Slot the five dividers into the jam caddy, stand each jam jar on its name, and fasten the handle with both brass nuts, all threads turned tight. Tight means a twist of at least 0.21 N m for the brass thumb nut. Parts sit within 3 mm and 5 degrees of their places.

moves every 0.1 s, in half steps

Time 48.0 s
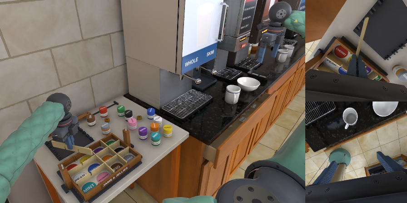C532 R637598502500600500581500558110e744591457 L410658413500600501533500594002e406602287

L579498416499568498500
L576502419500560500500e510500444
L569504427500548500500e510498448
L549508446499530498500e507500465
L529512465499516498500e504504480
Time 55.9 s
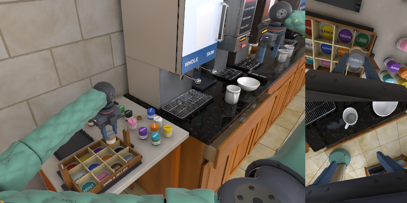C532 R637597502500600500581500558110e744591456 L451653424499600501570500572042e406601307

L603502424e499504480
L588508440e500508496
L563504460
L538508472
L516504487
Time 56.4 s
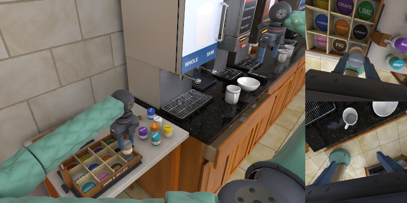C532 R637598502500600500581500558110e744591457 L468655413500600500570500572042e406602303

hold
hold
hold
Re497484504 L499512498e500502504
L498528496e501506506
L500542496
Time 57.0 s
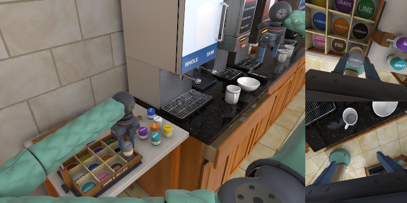C532 R637597502500600500581500558110e744590457 L468658413500600500570500572042e406602303

L500546496
L499530498
L499516498
L501506497
hold
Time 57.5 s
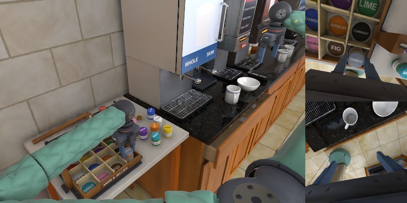C532 R637598502500600500581500558110e744591457 L468666413500600500570500572042e406605303

hold
hold
L498498496502500499513
hold
L500498496500500500500
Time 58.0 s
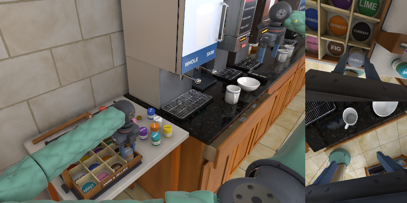C532 R637598502500600500581500558110e744591457 L468666413500600500570500572042e406605302

L501498497
hold
hold
hold
L499488498
L500476500
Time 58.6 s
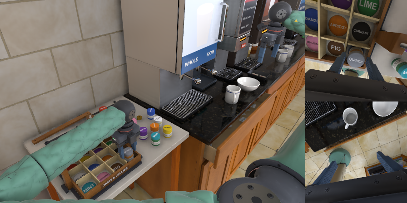C532 R637598502500600500581500558110e744591457 L468666413500600500570500572055e406605303

L506462513500498500500
L513456529500494500500
L524466562500478500500
L534486590500464500500e512500613
L540504607500452500500e518504630
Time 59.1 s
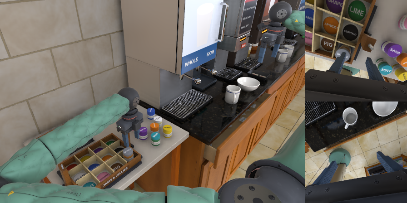C532 R637598502500600500581500558110e744591456 L473658425500600500559500581055e407603317

Re496490504 L541510609500446500500e524508627
L539514595502452499500e525514608
L530506577503466501500e526510588
L520510548503480501500e519514560
L513500531503488501500
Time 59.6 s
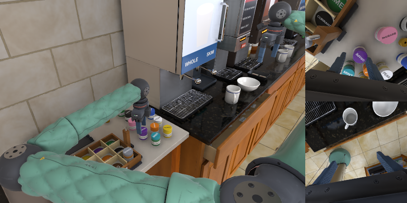C532 R637597502500600500581500558110e744590457 L481661448500600500527500596055e413604342

L505504511
hold
hold
hold
L500510496
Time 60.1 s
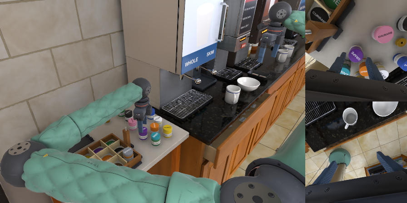C532 R637598502500600500581500558110e744590456 L482662450500600500525500597055e413605344

L500524496
L500530496
L499526498
L501516497
hold
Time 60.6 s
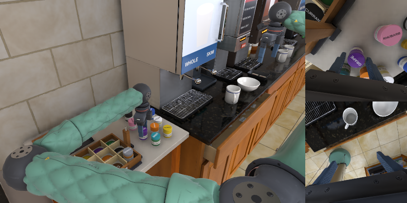C532 R637598502500600500581500558110e744590457 L482668450500600500525500597055e414608343

hold
hold
hold
L499498498500500500482
hold
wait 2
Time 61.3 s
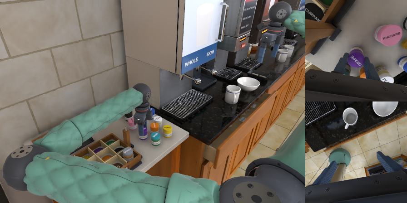C532 R637598502500600500581500558110e744590457 L482668450500600500525500597042e414608344

hold
hold
L500496496500500500493
L500496496500500500504
hold
L499498498
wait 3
L499484498
L494468496
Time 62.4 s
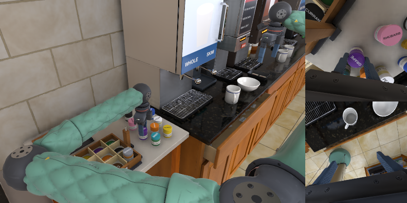C532 R637598502500600500581500558110e744591456 L482668450500600500525500597042e414608344

L470450495500494500500
L442444491499488498500
L405452489499478498500e486478458
L382466483500470500500e483484444
L369472467501462502500e482484433
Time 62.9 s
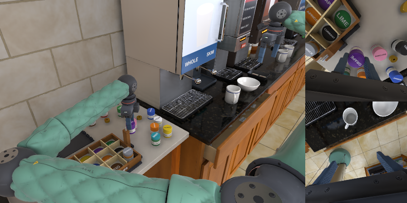C532 R637598502500600500581500558110e744590457 L464656448500600500510500599042e410602333

L377478447500460500500e482494420
L391478425500460500500e484494410
L406478411500462500500e486490402
L427494412501470502500
L443500426500480500500
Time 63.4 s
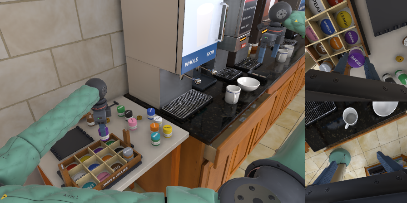C532 R637598502500600500581500558110e744591456 L438652430500600500478500597042e406600307

L462512452500490500500
L480518474
L493514490
hold
hold
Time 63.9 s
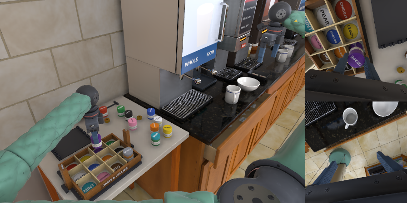C532 R637598502500600500581500558110e744591457 L433656424500600500473500596042e406602300

L500496496500498500500
L500496496
L501498497500500500500
L501498497
hold
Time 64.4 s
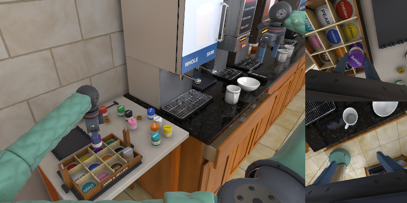C532 R637598502500600500581500558110e744591457 L433656424500600500473500596042e406602300

L499504498
L499520498
L501534497
L500542496
L499536498
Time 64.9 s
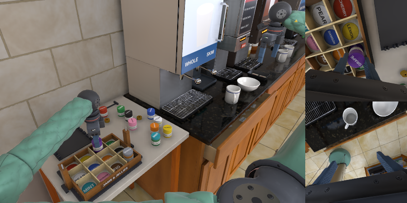C532 R637598502500600500581500558110e744591457 L433662424500600500473500596042e406604300

L499526498e500506509
L501512497
hold
hold
hold
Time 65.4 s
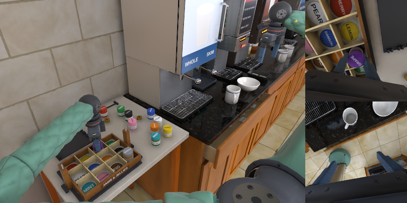C532 R637598502500600500581500558110e744591456 L433666424500600500473500596042e406605300

hold
L499498498500500500514
hold
hold
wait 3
L498492496
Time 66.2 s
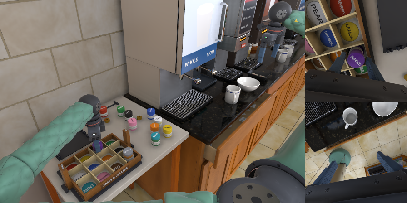C532 R637598502500600500581500558110e744591456 L433666424500600500473500596056e406605300

L498482496
L506468504
L517456516
L534458541
L556472571
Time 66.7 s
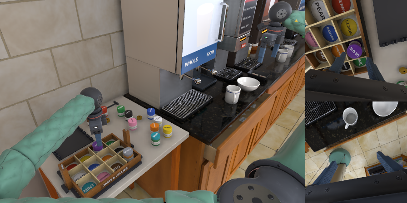C532 R637598502500600500581500558110e744591456 L436659428500600500473500596056e406603305

L573490591e512498622
L579504599
L581510603
L582512602
L575510592e534512617
